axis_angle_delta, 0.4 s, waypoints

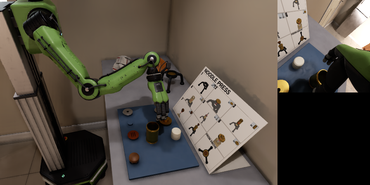R 507 -494 169, -2 7 -100, 1 -100 -7, 76, tips 15 1 124, 21 93 125, 4 92 125, -12 94 122. Base. Camera 238 -1053 701, 24 78 -58, 96 -29 0

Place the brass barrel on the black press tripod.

position: -3.1 -2.3 -0.5; rotation: -0.47 -0.04 -0.88 8.0; gripper: 7.6; thumb: 0.0 0.0 0.0; index: 0.0 -0.1 0.0; ring: 0.0 0.1 0.0
base: 0.0 0.0 0.0
